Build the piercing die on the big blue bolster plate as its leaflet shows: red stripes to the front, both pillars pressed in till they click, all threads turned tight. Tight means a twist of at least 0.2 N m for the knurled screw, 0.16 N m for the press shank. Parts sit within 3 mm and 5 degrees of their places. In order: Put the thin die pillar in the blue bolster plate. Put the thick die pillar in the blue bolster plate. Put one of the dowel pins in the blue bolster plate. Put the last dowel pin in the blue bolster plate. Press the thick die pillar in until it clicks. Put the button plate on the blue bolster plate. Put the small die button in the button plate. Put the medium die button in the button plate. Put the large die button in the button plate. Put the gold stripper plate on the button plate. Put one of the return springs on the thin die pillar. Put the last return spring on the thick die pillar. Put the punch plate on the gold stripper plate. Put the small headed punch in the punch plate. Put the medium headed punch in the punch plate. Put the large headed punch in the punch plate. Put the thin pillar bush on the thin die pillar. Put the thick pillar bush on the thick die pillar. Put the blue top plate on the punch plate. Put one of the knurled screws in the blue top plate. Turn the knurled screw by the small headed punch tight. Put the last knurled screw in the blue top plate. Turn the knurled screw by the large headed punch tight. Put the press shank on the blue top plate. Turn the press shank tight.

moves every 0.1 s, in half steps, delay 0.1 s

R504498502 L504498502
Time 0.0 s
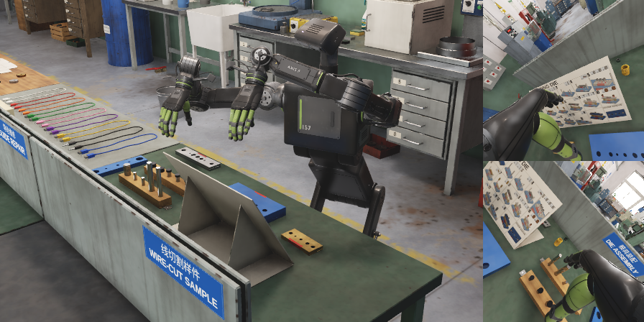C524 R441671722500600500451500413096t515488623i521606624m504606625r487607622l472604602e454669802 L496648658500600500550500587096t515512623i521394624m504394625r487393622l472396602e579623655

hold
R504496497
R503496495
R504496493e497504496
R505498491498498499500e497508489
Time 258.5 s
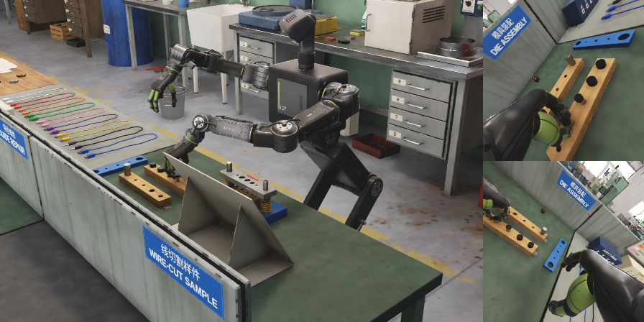C524 R418677802500600500423500436068t515505624i524588626m506588625r490541566l479540559e463653886 L436714722501600500599499515012t515468624i524441626m506441625r490460565l479461559e532670697

Lt501489497m500505498r500500497l501500497
Li498507498m500506498r500500497
Lr500500497l501500498
Lr500500497l500500498
hold
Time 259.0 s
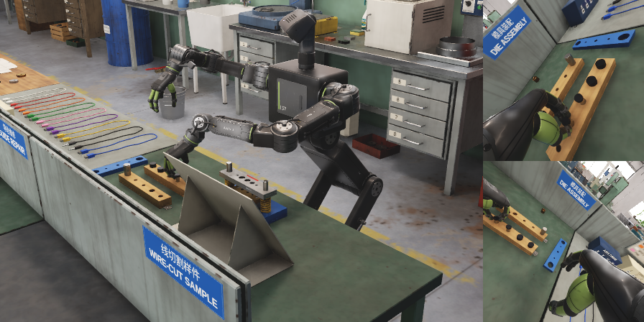C524 R418677802500600500423500436068t515505624i524588626m506588625r490541566l479540559e463653886 L436714722501600500599499515011t515468624i524441626m506442625r490460560l479461554e532670697

Lt502489497m500505498r500499497l500500498
L504490500
L504476500
L502460498r499499498l500499499
L502448498
L508440497
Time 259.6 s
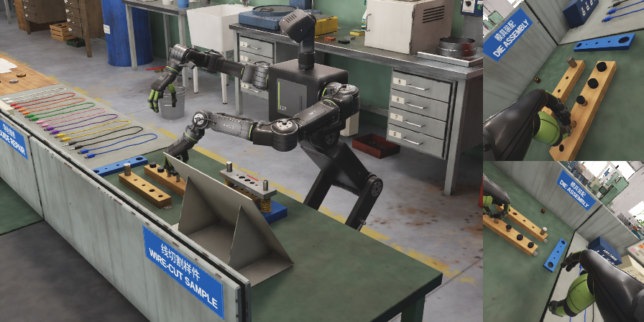C524 R418677802500600500423500436068t515505624i524588626m506588625r490541566l479540559e463653886 L436708722501600500599499515011t515468624i524441626m506442625r490459557l479460552e532667696

L519438492i499507497r500498499l500499499
L537438476
L561440462e543474455
L578444450e563476443
L584450447e571480444
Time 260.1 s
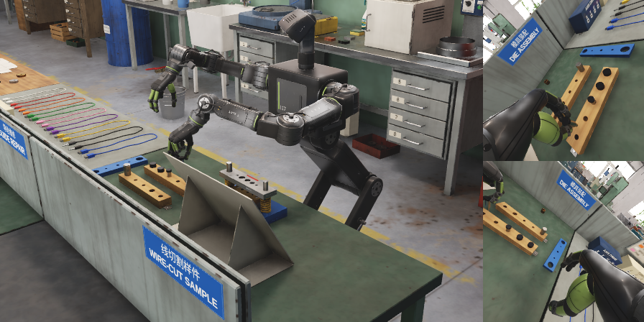C524 R418677802500600500423500436068t515505624i524588626m506588625r490541566l479540559e463653886 L443694717500600500599500515011t515468624i524442625m506442625r490457556l478459551e537661690

L587458445
L587462443
L589466444
L589466444
L591468444
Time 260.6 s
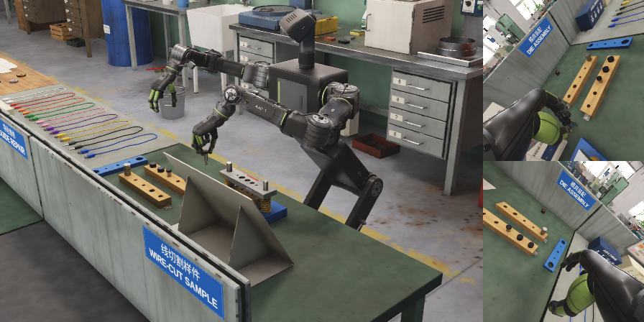C524 R418677802500600500423500436068t515505624i524588626m506588625r490541566l479540559e463653886 L466682702500600500599500515011t515468624i524442625m506442625r490457556l478459551e558658676

L591472442
L591480442500500500500
L591492442e601502483
L580512449
L561532461
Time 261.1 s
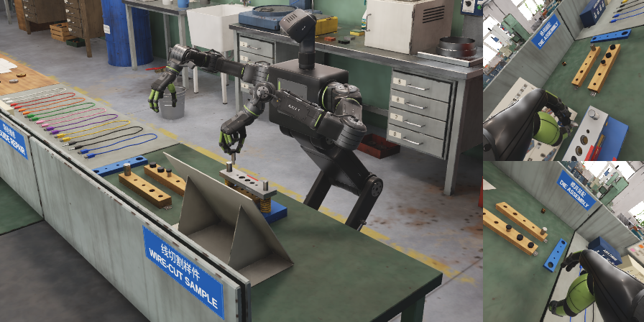C524 R418677802500600500423500436068t515505624i524588626m506588625r490541566l479540559e463653886 L493677684499600499599501515011t515468624i524442625m506442625r490457556l478459551e588659668

L537538476
L517532490
L506520499
hold
hold
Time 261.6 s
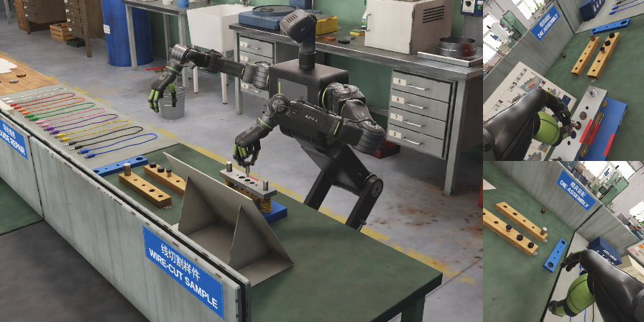C524 R418677802500600500423500436068t515505624i524588626m506588625r490541566l479540559e463653886 L499685679500600500599500515011t515468624i524442625m506442625r490457556l478459551e595662669

L502498500
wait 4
L502498500
hold
hold
L502498500
hold
hold
L502500500
L500502500
L500504500498500500500
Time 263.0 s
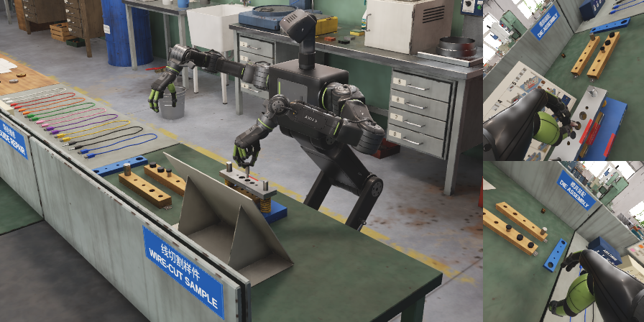C524 R418677802500600500423500436068t515505624i524588626m506588625r490541566l479540559e463653886 L499686679500600499599500515011t515468624i524442625m506442625r490457556l478459551e594662669

L502504500
L502506500498500500500
L502508500
L502508500
L504508500
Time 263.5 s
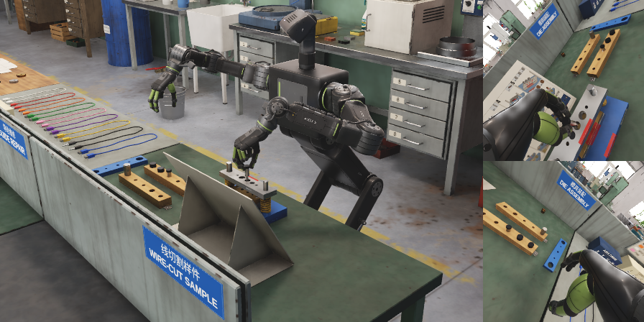C524 R418677802500600500423500436068t515505624i524588626m506588625r490541566l479540559e463653886 L499688679500600498599500515011t515468624i524442625m506442625r490457556l478459551e594663669

L504508500
L502508500
L502508500
L502510500
L502510500
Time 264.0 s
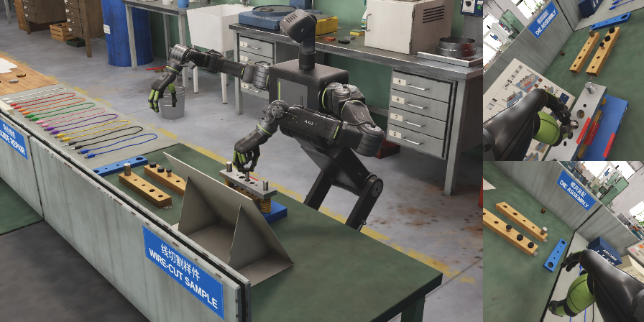C524 R418677802500600500423500436068t515505624i524588626m506588625r490541566l479540559e463653886 L499691679500600498599500515011t515468624i524442625m506442625r490457556l478459551e595664669

L504508500
L504508500
L502508500
L502508500
L502510500
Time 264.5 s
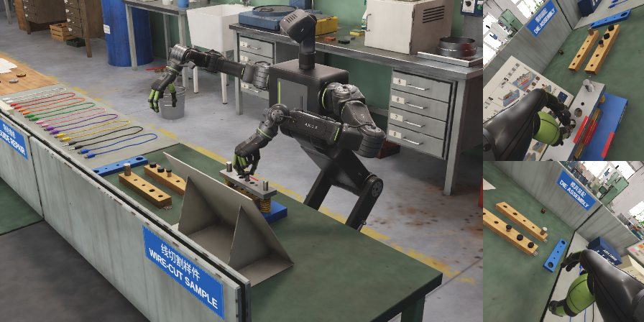C524 R418677802500600500423500436068t515505624i524588626m506588625r490541566l479540559e463653886 L499694679500600498599500515011t515468624i524442625m506442625r490457556l478459551e596665669

L502510500
L502508500
L502508500
L502508500
L502506500
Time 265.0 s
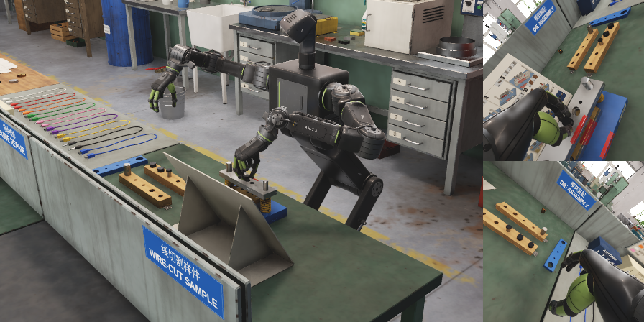C524 R418677802500600500423500436068t515505624i524588626m506588625r490541566l479540559e463653886 L499697679500600498599500515011t515468624i524442625m506442625r490457556l478459551e596667669

hold
hold
Lt501494499i499503499m500503499
Lt500501500i500501500m500501500
Lt500502500i500498500m500498500
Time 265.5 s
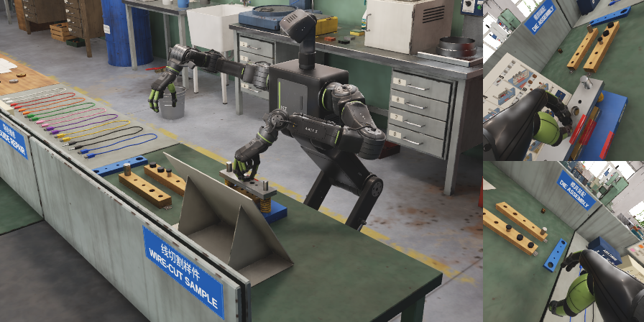C524 R418677802500600500423500436068t515505624i524588626m506588625r490541566l479540559e463653886 L499698679500600498599500515012t515469624i524441625m506442625r490457556l478459551e596667669

Lt500504500i500496500m500496500
Lt500509500i501488500m500488500r500501502l500501502
Lt500510500i500488500r500504504l501502505
L504500500t500509500i499489500m500494500r500501505l500501504
Lt500506500i498493500r500501503
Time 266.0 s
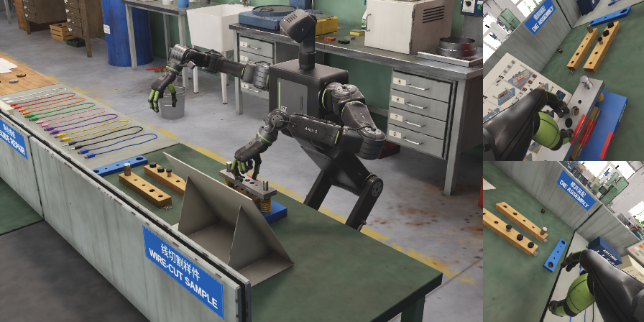C524 R418677802500600500423500436068t515505624i524588626m506588625r490541566l479540559e463653886 L499698679500600498599500515032t515478624i525431625m506430625r490459559l478461554e596667669

Lr500499504l500500502
Lt500498500i500499500r500501506l501501504
Lt500493499i500501500m500502499r500501504
Lt501488499i500504500m500504499r500500499l501500500
Lt501487498i500506500m500505499r500500497l501499497
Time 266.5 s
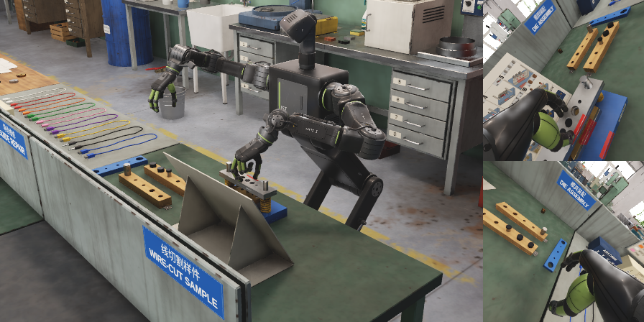C524 R418677802500600500423500436068t515505624i524588626m506588625r490541566l479540559e463653886 L499698679500600498599500515033t515477624i523427625m506431625r490460565l479461559e596667669

R505502491500496500500t500512500i500490499m500488500 L504488500t501485497i500508499m500507498r500500497
R507510473500488500500 L508470497500498500500t499506501i501501500m500496501r500500502l500500502
R508512465500486500500t500511500i500489500m500488500 L513462493500496500500t499510502r500500502l500500502
R506506479500492500500t500503500i500495500m500495500 L511478495i500497501r500500502
Rt500502500i500495500m500496500 Lr500500502l500500501
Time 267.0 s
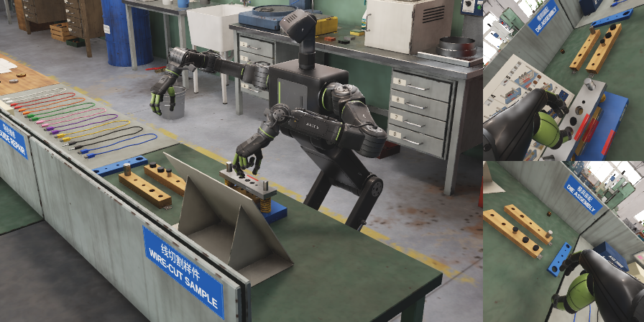C524 R419679796500600500428501431043t515517624i524576625m506575625r490541566l479540559e461652883 L500692678500600498599500517030t515475624i524430625m506430625r490460565l479461558e597665669

R502498502t500503500m500498500
Rt500501500i500499500m500499500 Ll500500501
Rt501509499i500496500m500495499r500500499
Rt500502500i500499500m500499500r500499500
R504504486500494500500m500501500 L515494492500496500500
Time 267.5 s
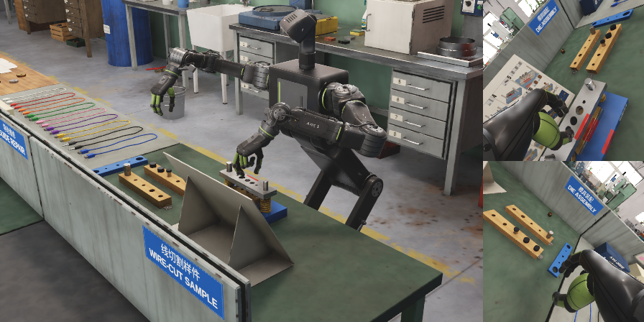C524 R419679797500600500428500431034t515522624i524572625m506570625r490541565l479540559e461652883 L500692678501600498599500516031t515476624i523430626m506430625r490460566l479461559e597665669

R508512465500486500500r500500501 L534486480500488500500
R511522441500476500500 L558476466500480500500
R513530423500468502500 L576470454502474502500
R516536415500462502500l500499501 L584468449502470502500
R516538413500462500500 L584466449502470500500
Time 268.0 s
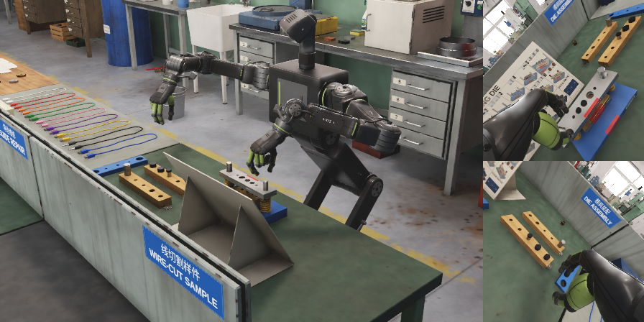C524 R421687780500600501447501415037t515521625i524573625m506573625r490540566l479539559e454651873 L516686668500600499593501536031t515476624i523430626m506430625r490460566l479461559e612661671

R514538413500462500500 L584464447502470500500
R514536411498462500500 L584466449500470500500
R514536413498462502500e472502426 L578470454500472500500
R512536413498462502500 L567472461500478498500
R512536413498464502500 L550478469500482498500
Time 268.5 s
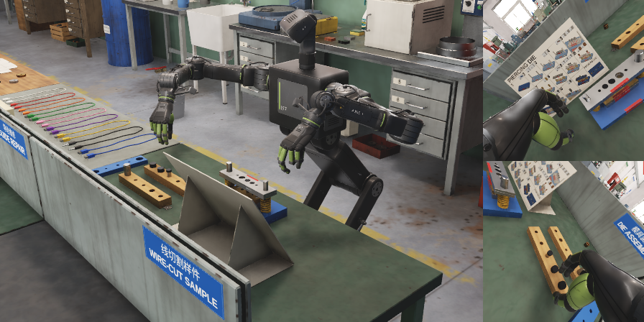C524 R424698755500600501482501402037t515521624i524573625m506573625r490540566l479539560e445653853 L537678655500600500581500559031t515476624i523430626m506430625r490460566l479461559e628657678

R514536413498464500500 L532486479500488500500
R511534423500466500500 L519492490500494500500
R510528433500470502500
R508520451498478502500
R508514469498486500500 L502496504500500500500
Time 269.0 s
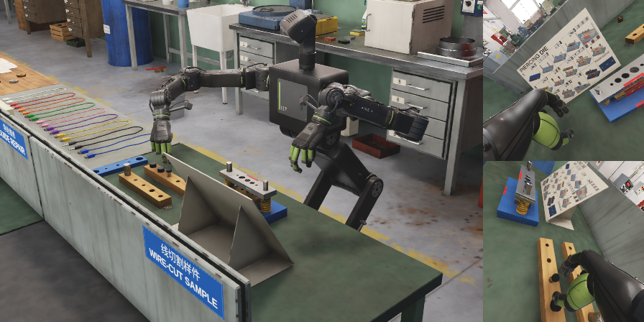C524 R427706735500600501509501400037t515521624i524573625m506573625r490540566l479539560e442657834 L542677651500600500577500564031t515476624i523430626m506430625r490460566l479461559e631657679

R504504486498492500500
R502500496
hold
L500498502
R500498504
hold
R500498504 L500498504
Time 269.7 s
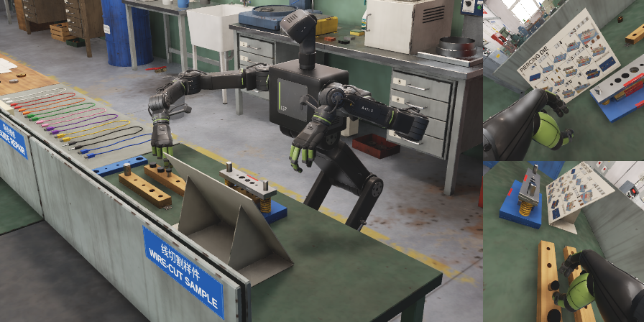C524 R428708732500600500514500401037t515521624i524573625m506573625r490540566l479539560e442659829 L542676651500600500577500564031t515476624i523430626m506430625r490460566l479461559e631657679

R497498506
R495498508 L499498506
hold
hold
L500496502
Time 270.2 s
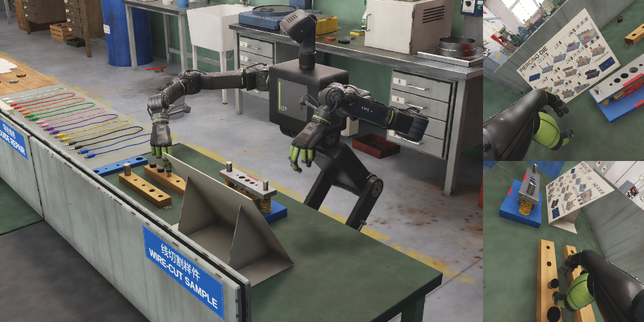C524 R427708733500600500514500401037t515521624i524573625m506573625r490540566l479539560e442659829 L542677652500600500577500564031t515476624i523430626m506430625r490460566l479461559e631657679

hold
hold
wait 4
R502498500
hold
R502498502
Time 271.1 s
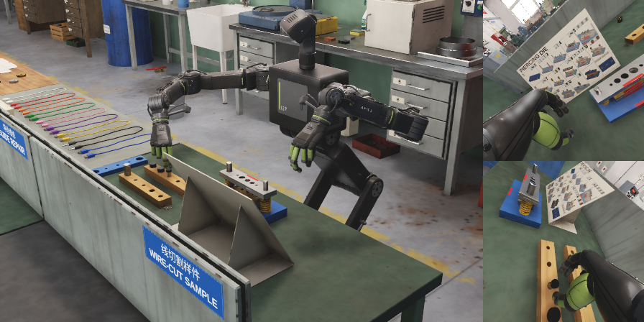C524 R427708732500600500514500401037t515521624i524573625m506573625r490540566l479539560e442659829 L542676652500600500577500564031t515476624i523430626m506430625r490460566l479461559e631657679

hold
hold
R500508502e500500498
R500518500e500504496
R500524498e501510494
R500526500e500512496
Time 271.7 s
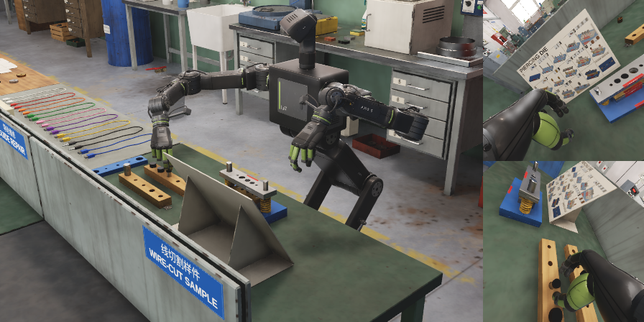C524 R427711732500600500514500401037t515521624i524573625m506573625r490540566l479539560e442660828 L542676652500600500577500564031t515476624i523430626m506430625r490460566l479461559e631656679

R502520502
R502512502
hold
R500500502
hold
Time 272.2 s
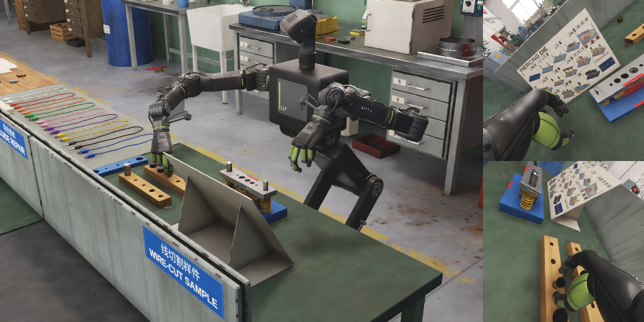C524 R427715732500600500514500401037t515521624i524573625m506573625r490540566l479539560e442662828 L542676652500600500577500564031t515476624i523430626m506430625r490460566l479461559e631657679

hold
Rt500506500i500496500m500496500
hold
Rt500505500i500496500m500496500
Rt500505500i500496500m500496500
Rt500504500i500496500m500496500
Rt500504500i500496500m500496500
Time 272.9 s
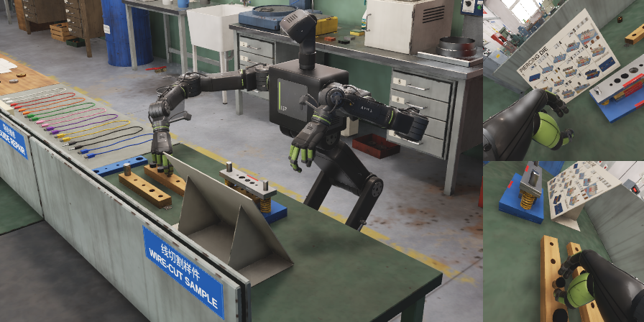C524 R427715732500600500514500401023t515528625i524567625m506567625r490540566l479539560e442662828 L542676652500600500577500564031t515476624i523430626m506430625r490460566l479461559e631657679

Rt500504500i500496500m500496500
Rt500505500i500496500m500496500
Rt500505500i500495500m500496500
Rt500502499i500499500m499500500
Rt500506498i499498499m500499499r500500499l500501499
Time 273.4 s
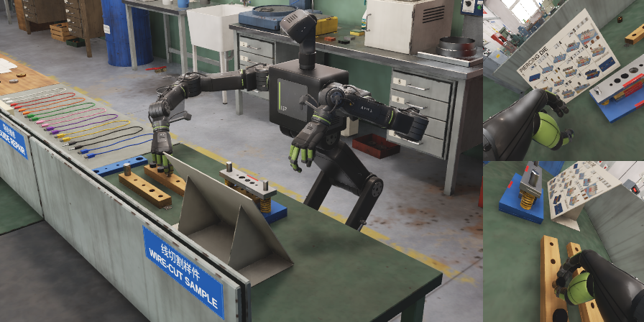C524 R427715732500600500514500401015t515532625i524562626m506562626r490540566l479539560e442662828 L542676652500600500577500564031t515476624i523430626m506430625r490460566l479461559e631657679

Rt501511496i499497498m500497498r500500497l501500497
Rt501512496i499495498m500495498l501500497
Ri499494498r500500497l501500497
Rt501510497m500494498r500500497l501500497
Rr500500497
